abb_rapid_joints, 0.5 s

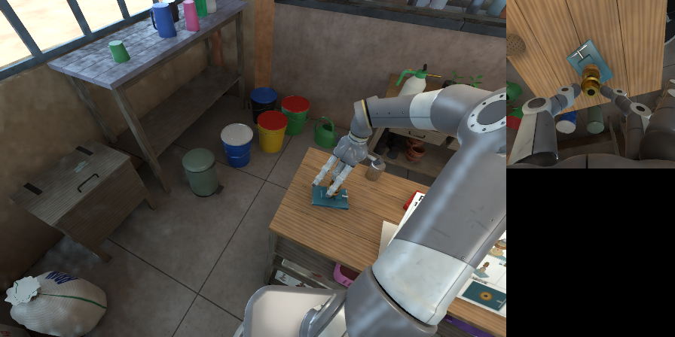R joints 44 41 40 99 -49 60 -142, 607 -137 1020, 0 0 -100, -72 69 0, 34, tips 0 -30 176, 30 125 157, 0 28 178, -30 124 157. Torso joints 859. Base. Head 4 50. Camera 17 161 1724, 64 5 -77, 7 -100 0
MoveAbsJ [43.8,41.5,40.2,99.3,-49.2,60.2,-141.9], vmax, fine, tool0;
g_MoveTo 34.0;
Set_thumb [0.0,-29.8,176.0];
Set_index [30.3,124.9,156.6];
Set_middle [0.0,27.5,177.7];
Set_ring [-30.3,124.1,157.2];
Set_torso [858.9];
Set_base [0.0,0.0,0.0];
Set_head [4.0,50.1];

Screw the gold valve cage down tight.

MoveAbsJ [43.9,41.4,40.3,99.5,-49.3,60.2,-142.8], vmax, fine, tool0;
g_MoveTo 12.0;
Set_thumb [0.0,-17.4,176.0];
Set_index [30.3,124.3,157.4];
Set_middle [0.0,16.5,177.7];
Set_ring [-30.3,123.6,157.9];
